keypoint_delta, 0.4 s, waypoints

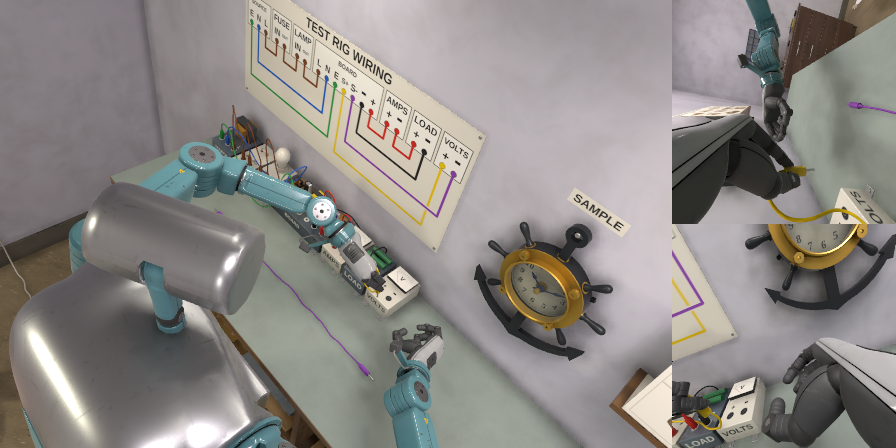R 299 1002 627, -28 47 84, 95 1 31, 13, tips 18 27 106, 18 66 108, 7 43 74. L 228 985 728, 60 80 4, -41 26 88, 0, tips 15 -36 124, 16 -56 126, 7 -45 63. Base. Camera 1136, 10 73 67, 99 -13 0

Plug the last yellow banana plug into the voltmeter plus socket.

R504503493503509497513508498t500499500i500500500m500500500 L506528510481503541481513540t501486495i502513495m500500500
